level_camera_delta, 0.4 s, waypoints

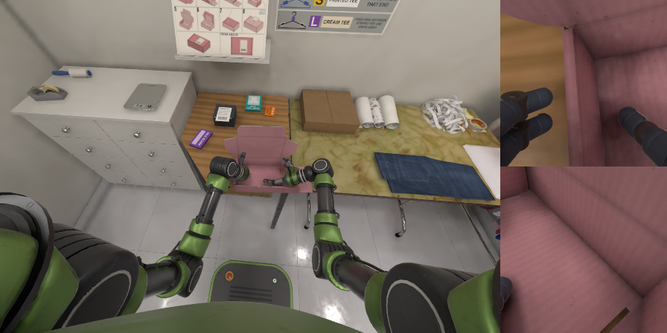R 119 775 485, -60 53 60, 61 -18 77, 120, tips 0 -68 146, 12 70 146, -12 67 147. L -66 755 470, -17 81 56, 93 33 -19, 53, tips 0 37 146, 12 -33 146, -12 -33 146. Base. Camera 1543, 0 84 55, 100 0 0

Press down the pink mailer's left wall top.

R501512498503500495499t500499500i500497501m500500500 L477454490483479489498t500498499i500500499 B500500500
